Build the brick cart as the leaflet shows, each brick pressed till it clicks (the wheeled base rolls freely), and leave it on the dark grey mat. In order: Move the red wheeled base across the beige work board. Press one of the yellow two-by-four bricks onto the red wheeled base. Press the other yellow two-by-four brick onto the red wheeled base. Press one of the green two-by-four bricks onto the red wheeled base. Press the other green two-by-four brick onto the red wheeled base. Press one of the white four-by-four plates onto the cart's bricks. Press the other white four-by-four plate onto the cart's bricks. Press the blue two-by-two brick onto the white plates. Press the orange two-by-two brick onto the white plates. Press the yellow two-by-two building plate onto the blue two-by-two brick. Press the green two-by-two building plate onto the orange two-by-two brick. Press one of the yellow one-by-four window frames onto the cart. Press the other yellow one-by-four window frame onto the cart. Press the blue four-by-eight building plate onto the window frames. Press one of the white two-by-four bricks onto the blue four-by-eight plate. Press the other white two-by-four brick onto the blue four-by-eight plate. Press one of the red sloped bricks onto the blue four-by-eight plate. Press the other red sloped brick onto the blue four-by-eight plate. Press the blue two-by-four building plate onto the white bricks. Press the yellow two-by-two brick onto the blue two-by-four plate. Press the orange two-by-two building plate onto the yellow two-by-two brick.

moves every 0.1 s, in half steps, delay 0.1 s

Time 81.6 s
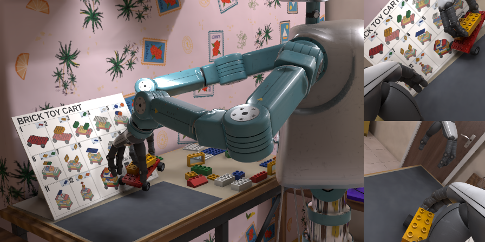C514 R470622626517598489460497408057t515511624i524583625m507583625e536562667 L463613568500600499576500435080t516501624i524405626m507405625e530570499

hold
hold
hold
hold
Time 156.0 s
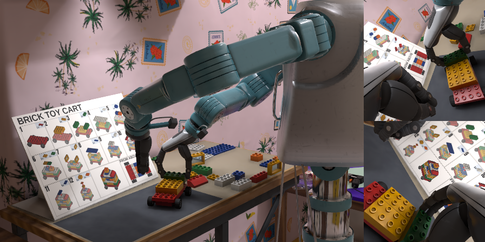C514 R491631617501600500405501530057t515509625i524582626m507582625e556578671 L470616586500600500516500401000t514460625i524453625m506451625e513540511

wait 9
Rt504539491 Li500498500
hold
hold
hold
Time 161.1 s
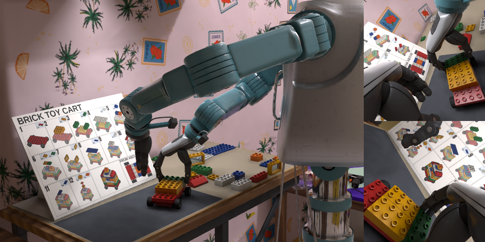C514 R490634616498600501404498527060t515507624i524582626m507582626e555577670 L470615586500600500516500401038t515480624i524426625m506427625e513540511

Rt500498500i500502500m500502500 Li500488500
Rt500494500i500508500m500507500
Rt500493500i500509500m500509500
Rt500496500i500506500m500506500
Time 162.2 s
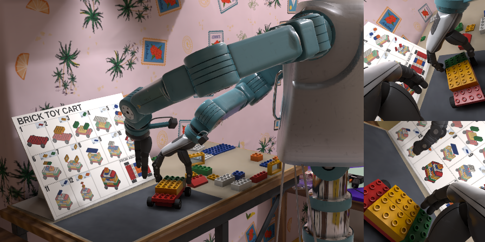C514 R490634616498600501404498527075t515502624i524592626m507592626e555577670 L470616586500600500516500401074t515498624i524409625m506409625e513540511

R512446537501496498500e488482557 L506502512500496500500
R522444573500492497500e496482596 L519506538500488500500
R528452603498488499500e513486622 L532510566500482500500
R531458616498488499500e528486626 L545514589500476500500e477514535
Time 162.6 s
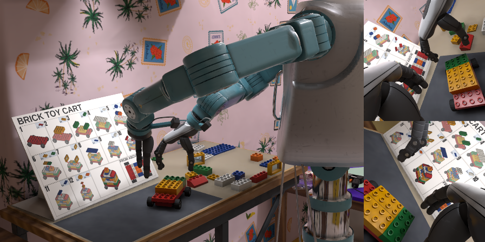C514 R492625624499600501403499524075t515502624i524592626m507592626e554575682 L472616589500600500520500402074t515498624i524409625m506409625e512540512

R531460619501490498500e537480621 L553516600500472500500e477536545
R531460619501490498500e545472617 L557518606500470500500
R533460620500490497500e555466615 L556516610502468501500
R533458623500490497500e564460609 L556516613502466501500
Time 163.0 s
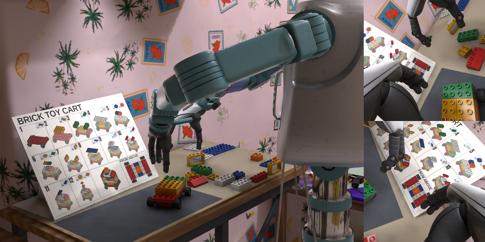C514 R499616648498600500401498516075t515502624i524592626m507592626e562571708 L483620609501600499538499407074t515498624i524409625m506409625e507546522

R535458624500490497500e575454602 L556518613502466501500
R533458623500490500500e581448594 L556518613502466501500
R531458619500490500500 L557518611502466501500
R529462609500492497500 L557518611500466500500
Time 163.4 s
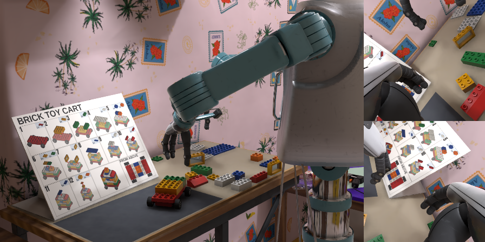C514 R506607674499600500400499509075t515502624i524592626m507592626e577561730 L495623633500600500559500419074t515498624i524409625m506409625e504560542

R526466597500492497500 L554516606499468502500
R523474581500494500500 L549516592499468502500e532538617
R516480561500496500500 L539518577502472501500e535528598
R508488532 L528532552502480501500e534524567
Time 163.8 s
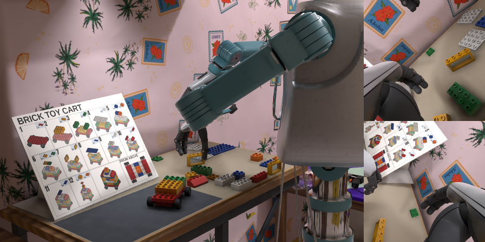C514 R512600695499600500400499503075t515502624i524592626m507592626e593552741 L506627656500600499577499436074t515498624i524409625m506409625e509572568

L516540531500486500500
L507528513
hold
hold
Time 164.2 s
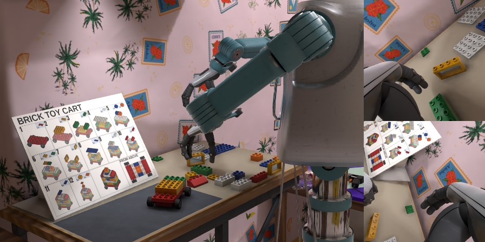C514 R513598699500600500400500502075t515502624i524592626m507592626e597550742 L511633664501600499584499445074t515498624i524409625m506409625e515576579

hold
L500518500502500501500
L501536498
L501540498
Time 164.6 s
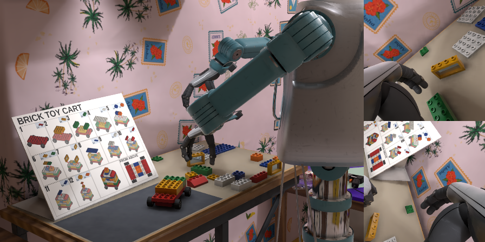C514 R513598699500600500400500502075t515502624i524592626m507592626e596550742 L511636664500600500584500445074t515498624i524409625m506409625e515576579

L500534500
L500520500
hold
hold
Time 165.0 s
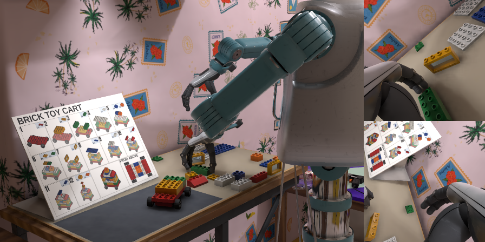C514 R513598699500600500400500502075t515502624i524592626m507592626e596550742 L511641664500600500584500445074t515498624i524409625m506409625e518579579

Lt500497500i500503500m500503500
Lt500495500i500505500m500505500
Li500505500m500505500
Lt500495500i500505500m500505500
Lt500495500i500505500m500505500
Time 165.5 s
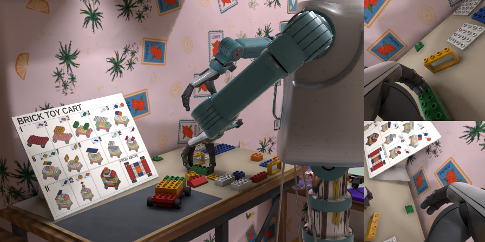C514 R513598699500600500400500502075t515502624i524592626m507592626e596550742 L511641663500600500584500445065t515494624i524413625m506413625e518579578

Li500505500m500505500
Lt500501500i500501500m500501500
Lt501486499i500506500m500506499
Lt502471496i499513499m500512498
Lt503459491i499519498m500518496
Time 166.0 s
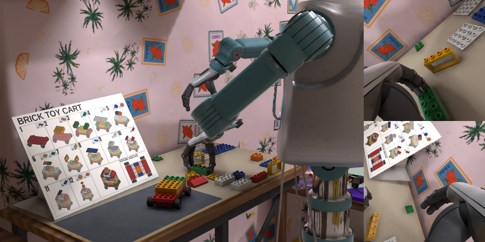C514 R513598699500600500400500502075t515502624i524592626m507592626e596550742 L511641663500600500584500445061t515492624i524417625m506416625e518579578

Lt503462492
Lt503461490i498522497m499520495
hold
Lm499520495
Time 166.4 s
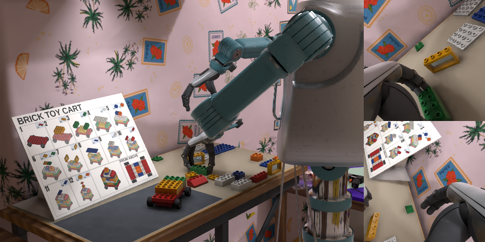C514 R513598699500600500400500502075t515502624i524592626m507592626e596550742 L511641663500600500584500445057t515489624i524417625m507417625e518579578

hold
hold
L496474489
L491450473500496500500e474480475
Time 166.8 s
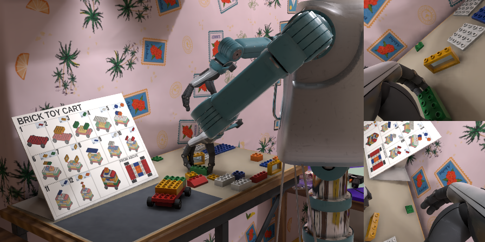C514 R513598699500600500400500502075t515502624i524592626m507592626e596550742 L511641663500600500584500445057t515489624i523417625m506417625e518579578

L478444444500492500500e466476450
L469450420501488498500e467480426
L461452403500488497500e471478408
L461452398498488499500e474472403
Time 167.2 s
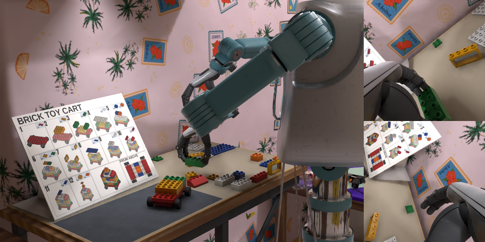C514 R513598699500600500400500502075t515502624i524592626m507592626e596550742 L506630650500600501587500450057t515489624i523417625m506417625e511575568

L460456395498488499500e482468400
L460464392500488497500e490466396
L457476390500488497500e500466393
L457490390498488499500e512466395
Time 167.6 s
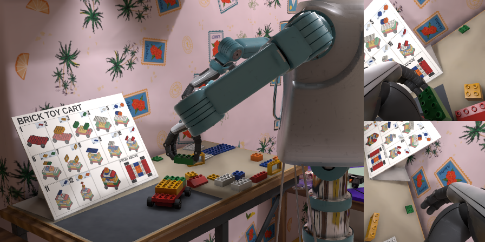C514 R513598699500600500400500502075t515502624i524592626m507592626e597550742 L497621628501600501591499458057t515489624i523417625m506417625e508569547

L458500388498488499500e522464398
L459508391500490500500e528464403
L462510399500490500500e530466414
L467512413498490499500e529468431
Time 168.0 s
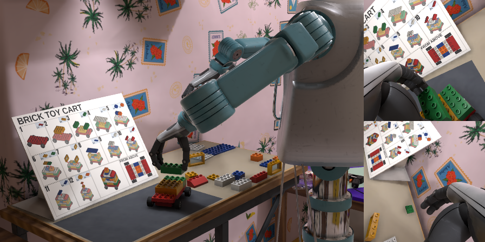C514 R513598699500600500400500502075t515502624i524592626m507592626e597550742 L488621605501600501594499465057t515489624i523417625m506417625e512561525

L475520435500492497500
L483528456500494500500
L492522478500496500500
R500500500 Lt502461490
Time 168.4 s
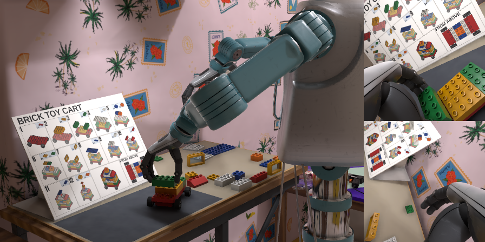C514 R513598699500600500400500502075t515502624i524592626m507592626e597549742 L484626592502600501595498470057t515489624i523417625m506417625e517557514

hold
hold
hold
L497504500502500501500
L496510499
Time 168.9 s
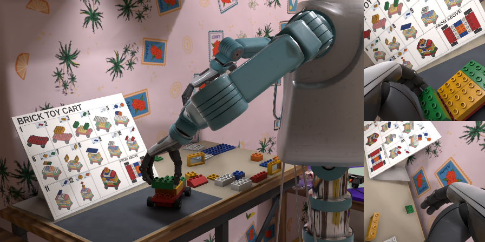C514 R513598699500600500400500502075t515502624i524592626m507592626e597550742 L484626592502600501596498471057t515489624i523417625m506417625e517557514

L497520500502498501500
L500526500
L502522501500500500500
L502514501
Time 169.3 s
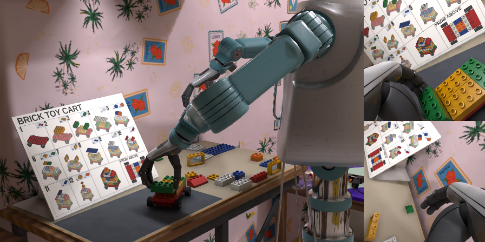C514 R513598699500600500400500502075t515502624i524592626m507592626e597549742 L483630592502600502596499472057t515489624i523417625m506417625e518559514

L500508503
L500506503
L500506503
L500508503
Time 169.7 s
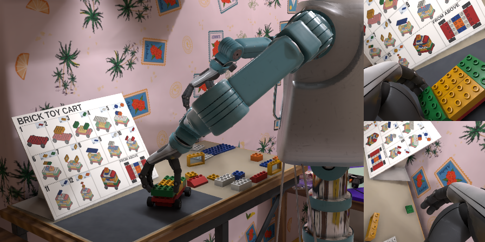C514 R513598699500600500400500502075t515502624i524592626m507592626e597549742 L483632592502600502596499471057t515489624i523417625m506417625e518560515

L500514503
L500520500
L500528497
L501534496
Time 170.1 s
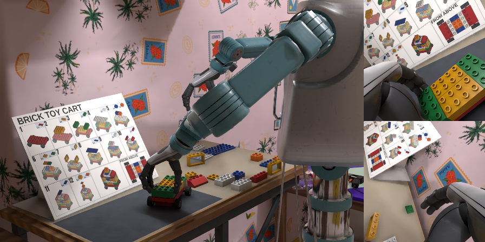C514 R513598699500600500400500502075t515502624i524592626m507592626e597549742 L483633593501600503596500471057t515490624i523418625m506418625e518561516

L501532496
L502528494
L502518494
L502508494
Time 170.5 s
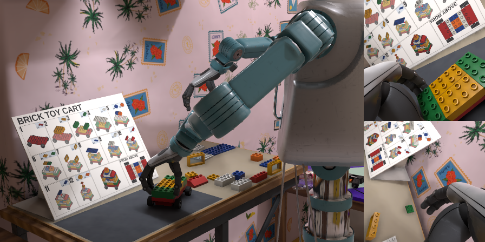C514 R513598699500600500400500502075t515502624i524592626m507592626e597549742 L483634594500600503596501471057t514491624i523419625m506419624e518562516

L502508494
hold
hold
hold
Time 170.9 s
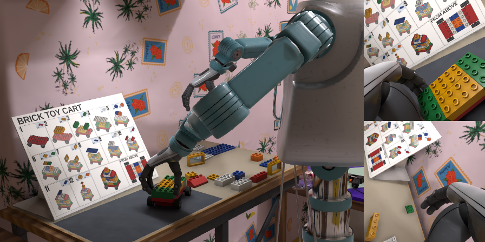C514 R513598699500600500400500502075t515502624i524592626m507592626e596550742 L483634593501600503596500471057t514491624i523419625m506419624e518562516

hold
Rt500499500i498502500m499494499
Rt500494500i496506500m498477491
Rt500489499i493511499m499457469
Rt500488499i493511498m500459455
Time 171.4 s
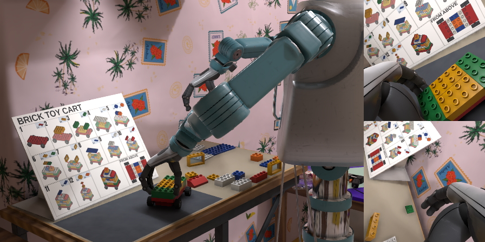C514 R513598699500600500400500502073t515501624i522594626m506584624e597549742 L483634593501600503596500471057t514491624i523419625m506419624e518562516

Rt500491499m502476462
hold
Rm500498493
Rm500500495
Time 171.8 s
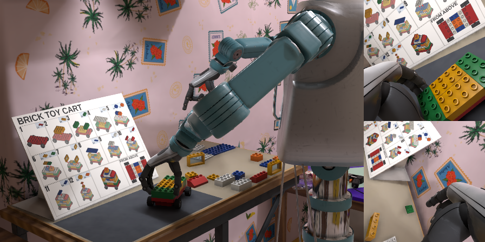C514 R513598699500600500400500502071t515488623i516605624m506544579e597549742 L483634593501600503596500471057t514491624i523419625m506419624e518562516

hold
hold
hold
hold
L500500500500500500500
